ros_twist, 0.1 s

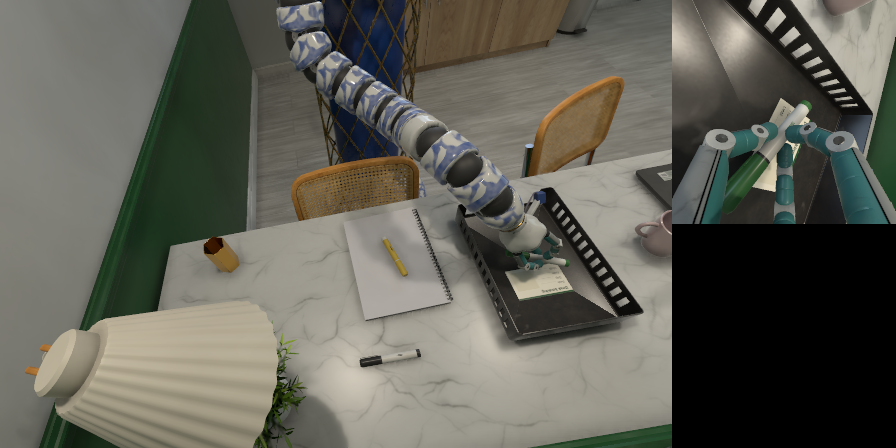R 801 245 57, 26 60 -76, 95 1 33, 12, tips 0 -16 145, 9 5 144, -14 9 145. Camera 1083 -193 748, -57 -3 -82, 14 98 -13

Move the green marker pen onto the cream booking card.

twist: {linear: {x: 0.099, y: 0.003, z: -0.039}, angular: {x: 0.00, y: 0.00, z: 0.00}}
gripper: {position: 0.000}
thumb: {thumb_x: 0.000, thumb_y: 0.000, thumb_z: 0.000}
index: {index_x: 0.000, index_y: 0.000, index_z: 0.000}
middle: {middle_x: 0.004, middle_y: -0.008, middle_z: -0.010}
